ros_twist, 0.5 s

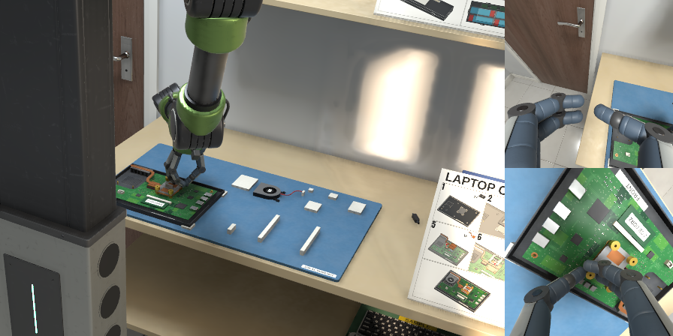R 496 66 894, -12 11 -99, -70 70 16, 4, tips 0 -13 144, 12 1 142, -12 17 147. L 461 371 1146, 71 15 -68, 18 -98 -2, 12, tips 0 15 129, 12 -14 130, -12 -14 131. Base. Camera -997 -737 1854, 82 33 -47, 41 -91 7

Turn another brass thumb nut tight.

right_twist: {linear: {x: 0.005, y: -0.001, z: 0.005}, angular: {x: 0.01, y: -0.01, z: 0.99}}
right_gripper: {position: 0.003}
right_thumb: {thumb_x: 0.000, thumb_y: 0.002, thumb_z: 0.000}
right_index: {index_x: 0.000, index_y: 0.000, index_z: 0.000}
right_middle: {middle_x: 0.000, middle_y: 0.000, middle_z: 0.000}
left_twist: {linear: {x: 0.000, y: 0.000, z: 0.000}, angular: {x: 0.00, y: 0.00, z: 0.00}}
left_gripper: {position: 0.013}
left_thumb: {thumb_x: 0.000, thumb_y: 0.000, thumb_z: 0.000}
left_index: {index_x: 0.000, index_y: 0.000, index_z: 0.000}
left_middle: {middle_x: 0.000, middle_y: 0.000, middle_z: 0.000}
cmd_vel: {linear: {x: 0.000, y: 0.000}, angular: {z: 0.000}}
